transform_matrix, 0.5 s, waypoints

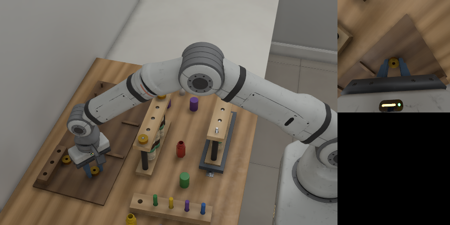R 710 98 22, -1 0 -100, 60 80 0, 29. Base. Camera 274 777 1082, 19 -66 -72, -96 -27 -1
matrix: -0.800 0.600 -0.009 0.710 0.600 0.800 0.003 0.098 0.009 -0.003 -1.000 0.022; gripper: 0.029
base: 0.000 0.000 0.000

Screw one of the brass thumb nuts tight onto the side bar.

matrix: -0.800 0.600 -0.009 0.709 0.600 0.800 0.003 0.098 0.009 -0.003 -1.000 0.045; gripper: 0.000
